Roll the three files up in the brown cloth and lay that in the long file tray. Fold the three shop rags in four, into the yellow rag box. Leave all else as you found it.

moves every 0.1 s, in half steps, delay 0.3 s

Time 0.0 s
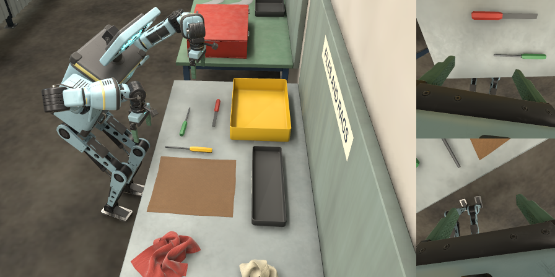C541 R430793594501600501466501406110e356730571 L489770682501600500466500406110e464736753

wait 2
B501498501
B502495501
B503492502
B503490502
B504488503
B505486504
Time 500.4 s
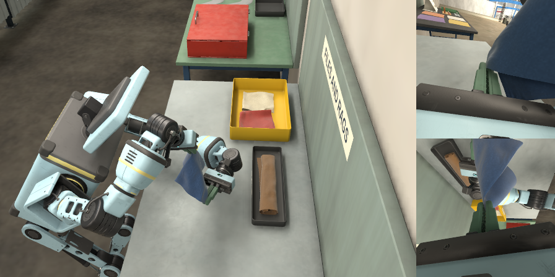C541 R491735501535582544407527524004e428737434 L498783485452511413412500548001e463787579

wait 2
R500502490 L501488516507500496500
R501506477 L503478534515498493500e517482549
R500508473 L503472542518496490500
R498510474 L504470546518498490500
R498510474 L504466548518498490500
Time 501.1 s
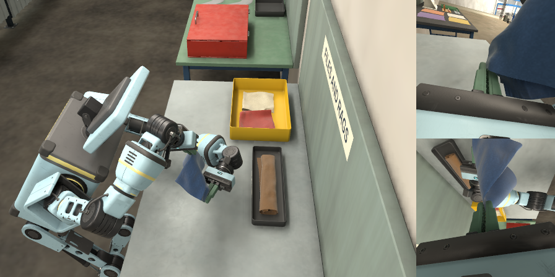C541 R491735498535582544407527524004e427737432 L499781488453517413412500548001e465785584

R498512472 L503464551520496489500
R498516472 L500458555522496489500
R495520470 L499454560522494487500
R495520470 L497454560523494485500
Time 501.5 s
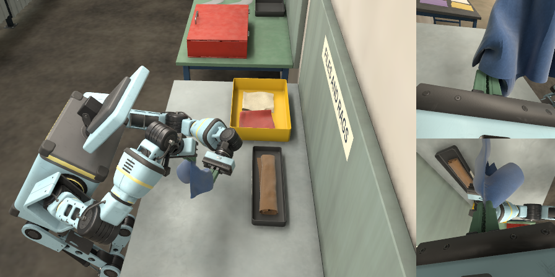C541 R491738492535582544407527524004e425740428 L500774499458533416411501545001e468778595

R497516476500500502511e486506485 L494458557523494485500e498444548
R498508482 L495464544520496487500e495450532
R497500486500500500524 L499472533514500489500e493462514
R500498490 L499478525512502487500e495466505
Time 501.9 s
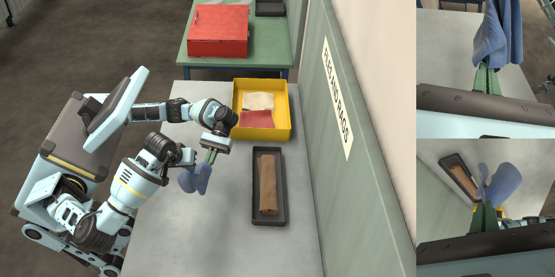C541 R490742486535582545407527524006e422743424 L499764512466552421409503541001e468767606

R501498494500498498503 L499478523513500487500
R498498500496486493500 L498474529517500484500
R498504500494472489500 L498476535520500479500
R498506502491466488500 L500472539522500479500
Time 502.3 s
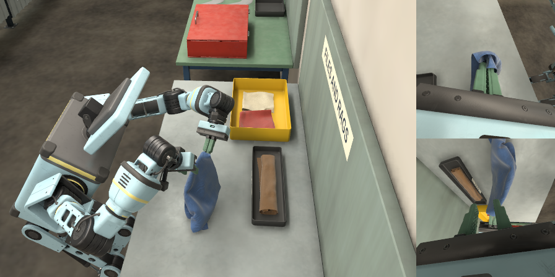C541 R490742484535582545407527523031e421744423 L499758518472563427409508541001e467759609

R498508502491466486504 L499470541522500479500
R498510500493468485500 L498470546522500479500
R498512500493468485500e500512492 L496470548522500479500
R498514500491466486500e501510494 L498468548522502479500
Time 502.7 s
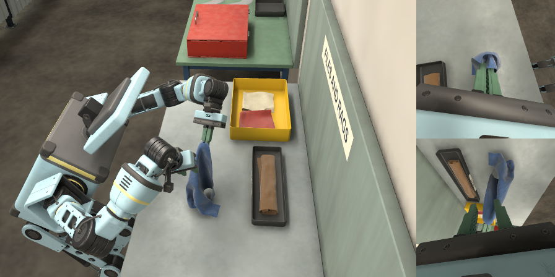C541 R489743484532582548407537499035e423746423 L499752527483577438411515543001e464750611

R498514500493466485503e501508496 L499466549522502479500
R498516500493468485500 L499470549522500479500
R498514500493468485500 L499468549520500479500
R498514502493466485500 L498468548520500479500
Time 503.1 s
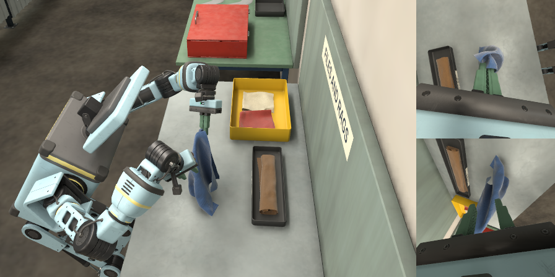C541 R489746484529581551415547474038e423749421 L498745538496588452415522547001e460741614

R498514502493466485500 L500470545522500479500
R498512502494468483500 L499472543520502481500e476468513
R498512502496470482500 L497470544515502484500
R499512506496470482500 L496468546515500484500
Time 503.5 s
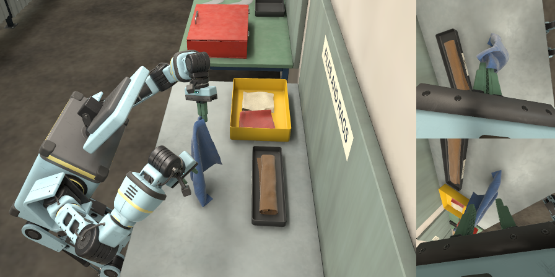C541 R488749485526581553431554451038e424752421 L498738548512594467419528551001e455734617

R500512510498470482500 L498468548515500484500
R500512510498470482500 L498468548515500486500
R501512512498470482500 L498468548515500486500
R501512514498470482500 L498468546515500484500
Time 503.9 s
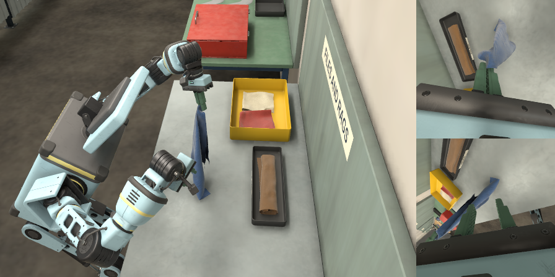C541 R488752486525579557453561436038e425755420 L498732558523595478423532555001e451728621

R501514516498470482500 L498468546515500484500
R500514516498470482500 L499472541513500487500e477480517
R500514516498470482500 L500476537515500486500
R500514516498470482500e504510501 L499478533515502484500
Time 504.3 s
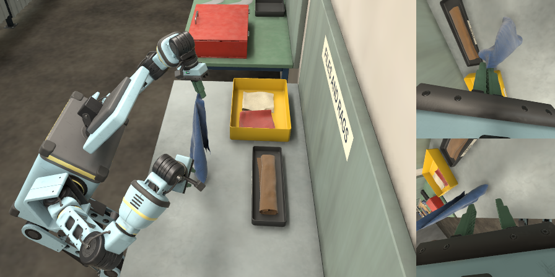C541 R488754489522576561477564427038e426759420 L497724569534593488426534559001e447724624

R500514516498472482500 L500480529515500484500
R500514516498472482500 L500486520515500484500
R501514514498470482500 L501490512513500487500
R501514514498472482500 L501496506508500492500
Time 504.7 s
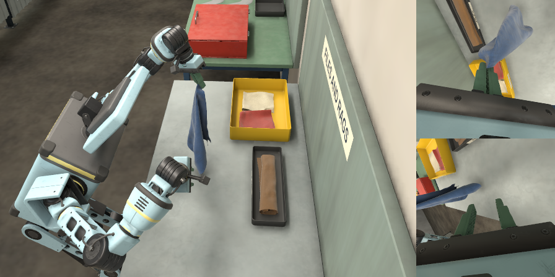C541 R488757493519575564504564424038e428761420 L497720576544590499430535562001e443721627

R501514516500476480500 L502500502
R502514518502476479500
R501514516502476481500 L500502500
R500516516502476479500 L500504500
